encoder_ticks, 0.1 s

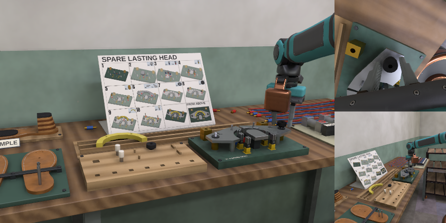R joints 76 9 95 0 76 -149, 221 -665 59, 0 0 -100, -95 30 0, 38. Base. Camera 348 403 379, 23 -93 -28, -97 -24 2
2918,2151,3130,2049,2908,352,38,0,0,2048

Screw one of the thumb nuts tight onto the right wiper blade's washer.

2918,2151,3130,2049,2909,353,0,0,0,2048
